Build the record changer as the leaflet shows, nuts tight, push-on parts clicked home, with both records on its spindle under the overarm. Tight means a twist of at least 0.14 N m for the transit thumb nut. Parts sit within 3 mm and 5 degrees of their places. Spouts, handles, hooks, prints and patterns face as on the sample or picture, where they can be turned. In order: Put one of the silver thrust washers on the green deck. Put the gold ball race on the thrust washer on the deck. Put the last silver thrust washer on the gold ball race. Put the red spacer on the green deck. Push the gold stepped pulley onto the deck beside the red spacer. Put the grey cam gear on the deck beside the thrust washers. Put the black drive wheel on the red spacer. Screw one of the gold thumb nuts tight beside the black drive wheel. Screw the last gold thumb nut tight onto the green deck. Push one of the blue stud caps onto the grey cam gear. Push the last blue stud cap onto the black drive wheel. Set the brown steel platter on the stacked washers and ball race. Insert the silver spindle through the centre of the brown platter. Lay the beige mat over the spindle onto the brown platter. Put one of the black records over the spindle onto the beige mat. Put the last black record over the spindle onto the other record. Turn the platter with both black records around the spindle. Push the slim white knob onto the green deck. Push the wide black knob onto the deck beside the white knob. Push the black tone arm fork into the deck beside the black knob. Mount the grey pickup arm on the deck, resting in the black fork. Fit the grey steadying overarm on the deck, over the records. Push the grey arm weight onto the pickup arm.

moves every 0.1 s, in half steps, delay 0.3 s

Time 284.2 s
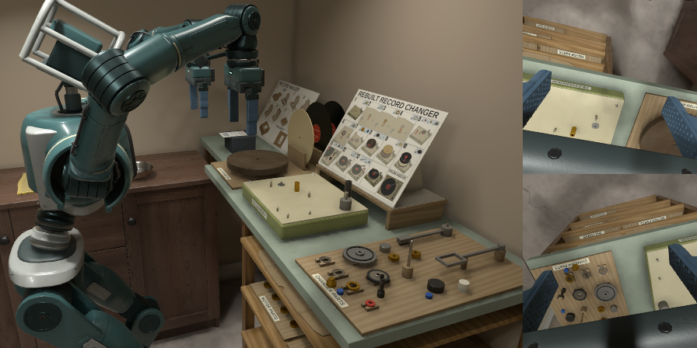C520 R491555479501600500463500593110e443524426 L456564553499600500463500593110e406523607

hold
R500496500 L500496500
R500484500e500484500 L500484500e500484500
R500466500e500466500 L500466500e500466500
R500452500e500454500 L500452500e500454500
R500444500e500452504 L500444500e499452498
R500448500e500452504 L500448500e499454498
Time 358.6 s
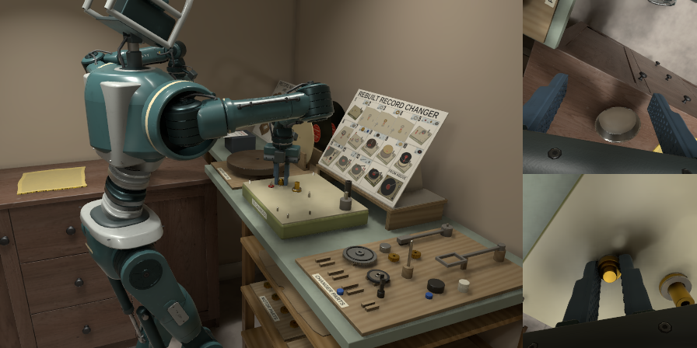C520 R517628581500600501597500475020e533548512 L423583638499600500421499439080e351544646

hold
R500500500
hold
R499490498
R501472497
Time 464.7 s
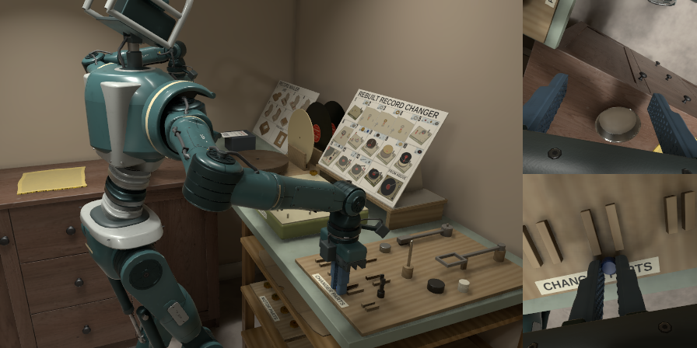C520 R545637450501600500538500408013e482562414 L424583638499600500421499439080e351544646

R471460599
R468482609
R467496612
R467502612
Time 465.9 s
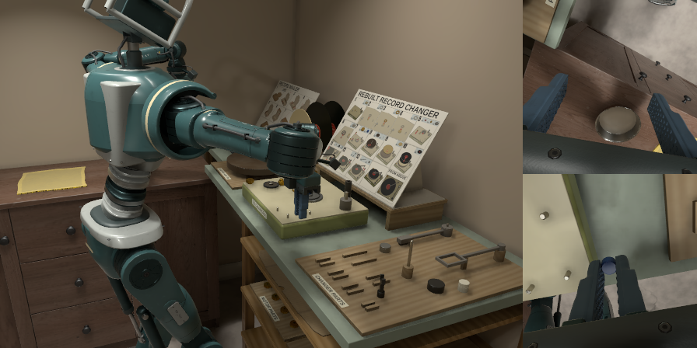C520 R527622511500600500539500408013e516556435 L424583638499600500421499439080e351544646

R466496610
R467496612
R467496612e523488625
R465496613
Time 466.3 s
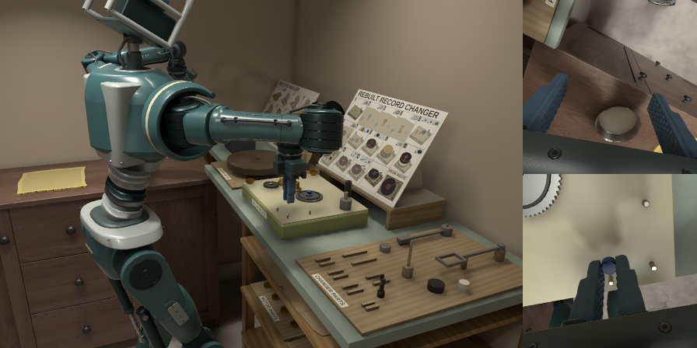C520 R521622532500600500538500408013e531551459 L424583638499600500421499439080e351543645

R466494610
R467494607
R470494598
R481496567
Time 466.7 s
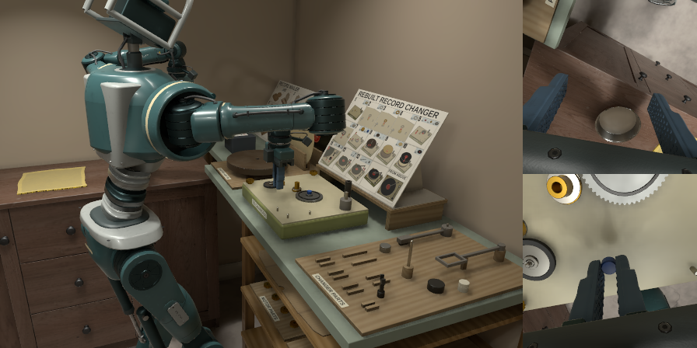C520 R513621558500600500538500408013e536549486 L424583638499600500421499439080e351544645

R490498533
hold
R501500502
hold
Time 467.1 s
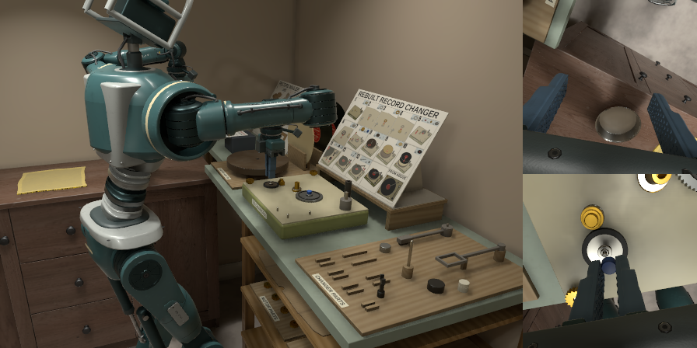C520 R508620576500600500538500408013e534550506 L423583638499600500421499439080e351544645

hold
R502510499
R502520499
R502522499
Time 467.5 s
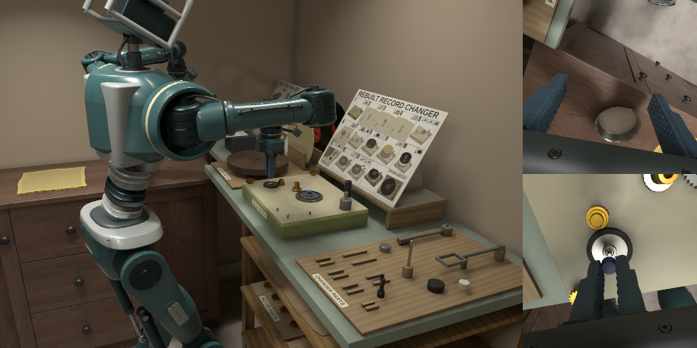C520 R508620576500600501538501408013e534550507 L424583638499600500421499439080e351544645

R501518502
R500514500
R500512500
R500510500
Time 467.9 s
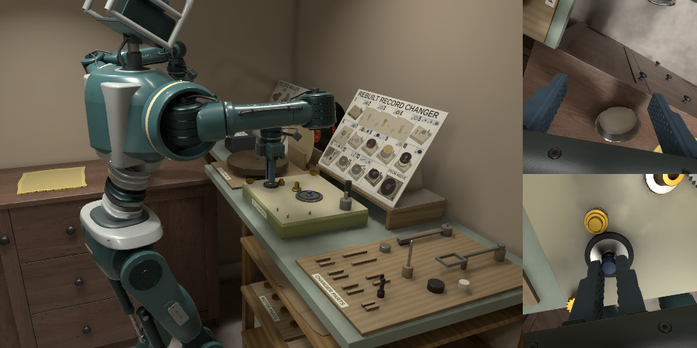C520 R508623576500600501538501408013e534552507 L424583638499600500421499439080e351544645

R500510500
hold
hold
R500508500
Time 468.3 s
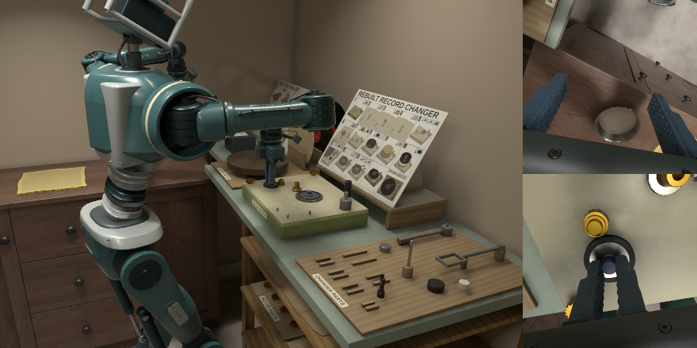C520 R508625576500600501538501408013e534553508 L424583638499600500421499439080e351544645

R500512500
R500518500
R500526500
R500530500
R500532500
hold
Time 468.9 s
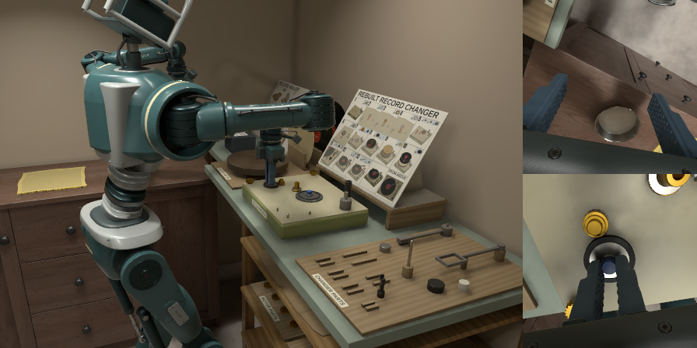C520 R508625576500600501538501408013e534553508 L423583638499600500421499439080e351544645

R500532500
hold
hold
R500522500
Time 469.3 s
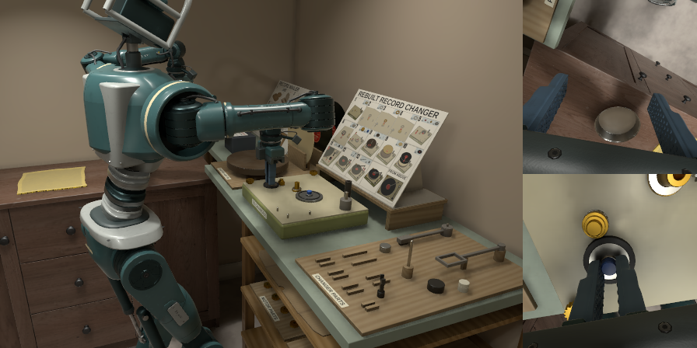C520 R508626576501600501538501408014e534553508 L423583638499600500421499439080e351544645

R500514500
R500506500
R500500500
hold
R500498500
hold
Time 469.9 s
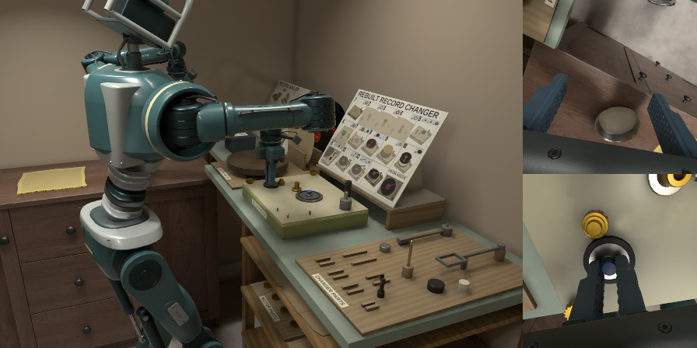C520 R508626576500600501538501408013e534553508 L423583638499600500421499439080e351544645

hold
R500498500500500500510
hold
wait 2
R499492503500496500500 L509508507
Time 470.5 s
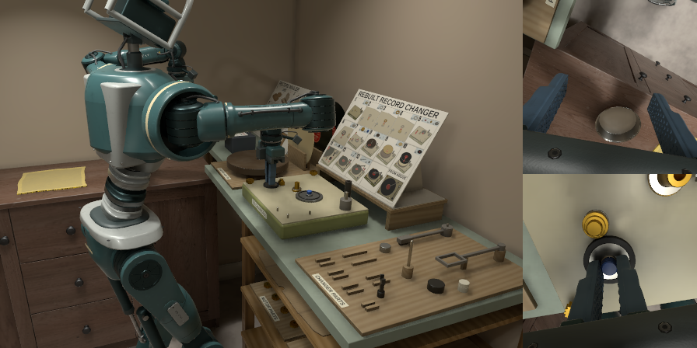C520 R508626576500600501538501408020e534553508 L424583638499600500421499439080e351544645

R499476509500490500500 L526518520500504500500e522492510
R500472522500476500500 L547534534500506500500
R501480539500458500500 L568548547500508500500
R503492553500440500500 L582556559500510500500
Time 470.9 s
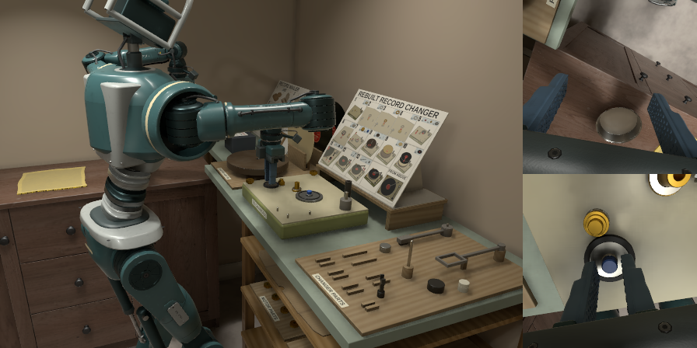C520 R508624577500600501540501408023e534553508 L425584639499600500421499439080e351543646

R502498562500430500500 L585558562499512498500
R501500565500424500540 L585558562501512497500
R501500565500424500540 L585558562501510497500
R501500565500424500540 L588556563502510499500
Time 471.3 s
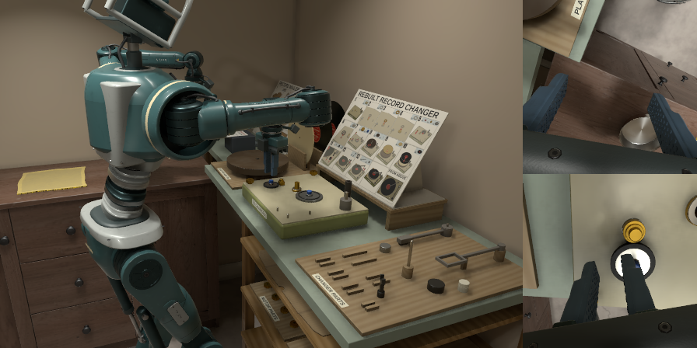C520 R508620584500600501563501422023e532551513 L437593648498600499418498443080e363538650

R502500566500424500540 L588554563502512499500
R502500566502424499536 L588554563501512497500
R501500565502424499500 L588554563501512497500
R502500560502430499500 L585552562501510497500
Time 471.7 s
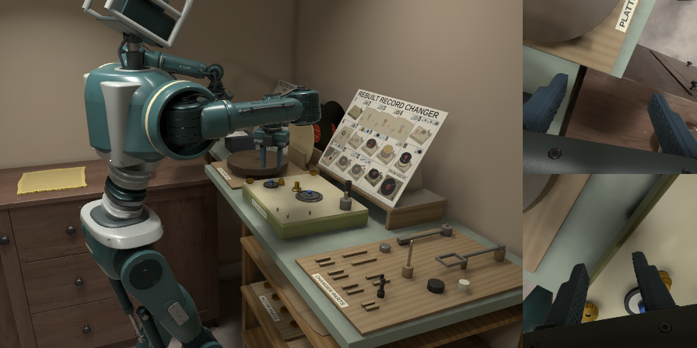C520 R509620599500600500596501473048e527553525 L456606662498600499413498451080e382537654

R501502549500440500500 L582548561502510499500
R501508534500458500500 L563542547502508499500
R500516520502476499500 L537532526
R499514509 L515520511501502497500
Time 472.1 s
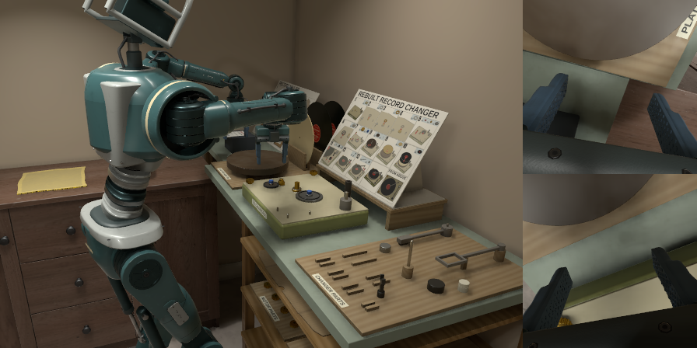C520 R509620612500600500597500524080e520556537 L474618675499600499409499458080e403542654

R501508502 L506508504
R500502500500500500500
hold
hold
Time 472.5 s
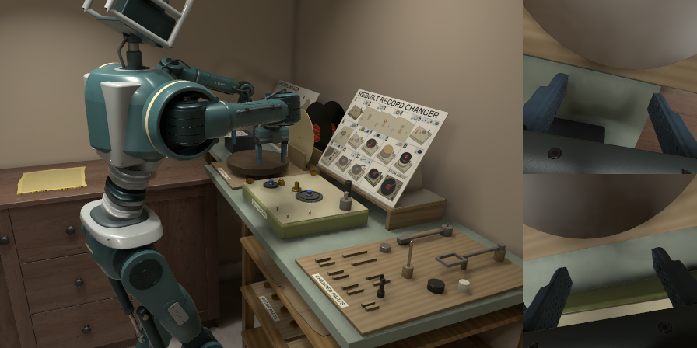C520 R509623615500600501592500539080e516558541 L481623680499600500408499461080e415549651

R501516506 L503516497
R500532515 L508534494
R499546518 L509546492
R498544516 L508544492
R497540512 L505538491
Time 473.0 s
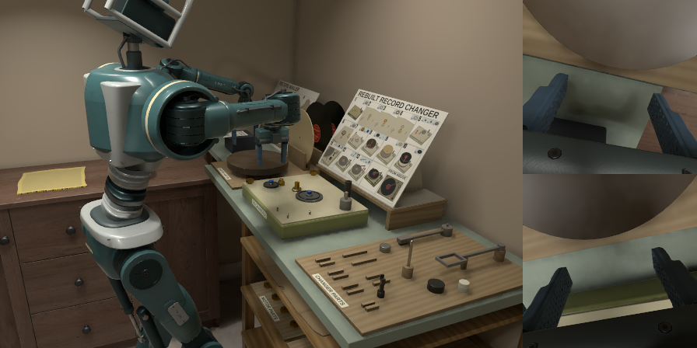C520 R509623615500600501592500539080e515558541 L481624680500600500408500461080e415549651

R498530510 L506530493
R496520510 L505518491
R494508511 L505508487
R494502511 L505502487
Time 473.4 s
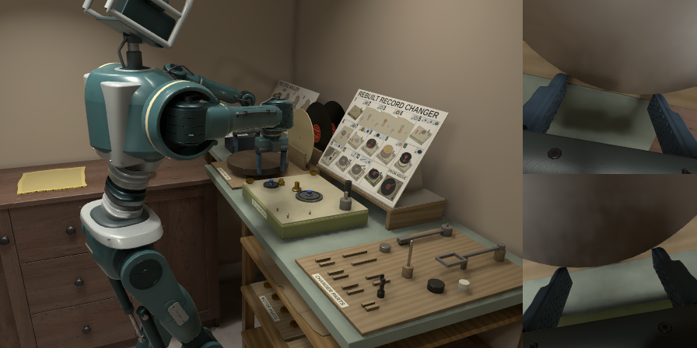C520 R509632619500600500592500539080e511564545 L483633678499600500408499461080e418554651

R493500514 L509500485
R491500515 L509502485
hold
hold
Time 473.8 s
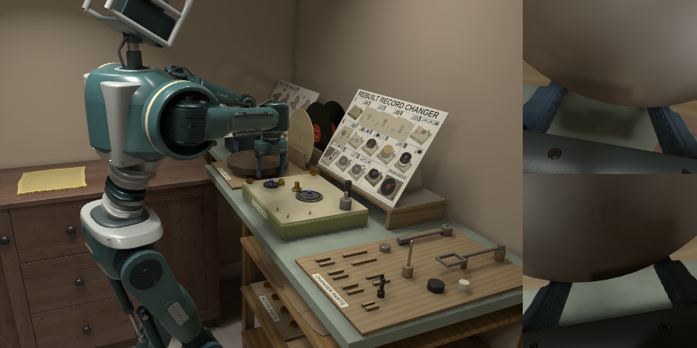C520 R509636620500600500592500539080e509566547 L483636677499600501408499461080e418555650

R490488513 L510490483
R490476513 L510478483
R491460510 L511464480
R492450506 L511454476e500470500
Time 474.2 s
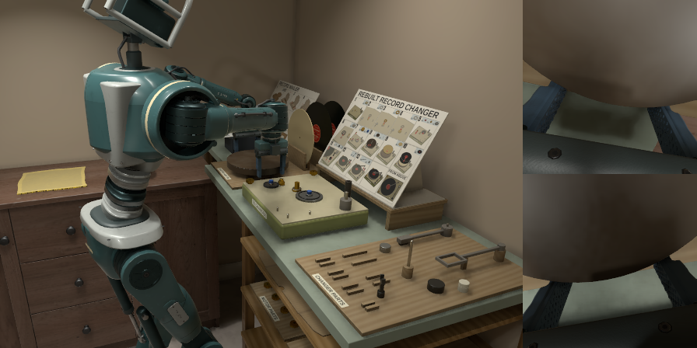C520 R509636620500600499592500539080e508566548 L483636677499600501408499461080e418555650

R496442495 L516444467
R502436484 L521438456
R507438471 L526442443
R512446458 L530450428
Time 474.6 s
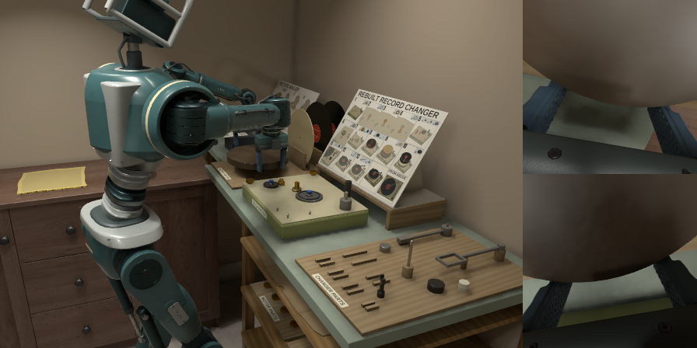C520 R509630620501600499592500540080e510562547 L483630677499600501408499461080e417552651

R521466441 L537468413
R525482431e552474428 L543484401
R526490424e550482422 L545494396
R526492424 L545494396
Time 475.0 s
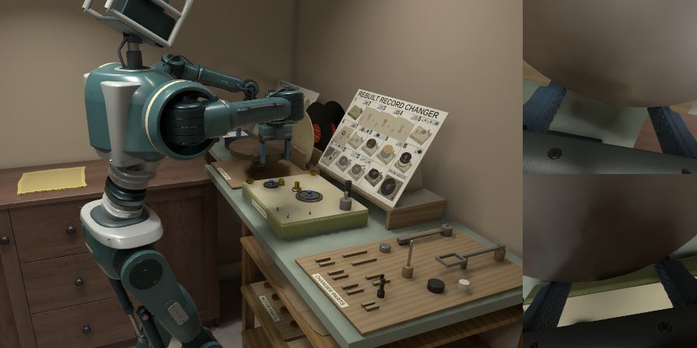C520 R512619612501600499592499539080e518556538 L486620669499600501408499461080e417545650

R528494423 L544494394
R528494423 L544494394e545482472
R528492423 L544496394e548484469
R528492423 L544496394
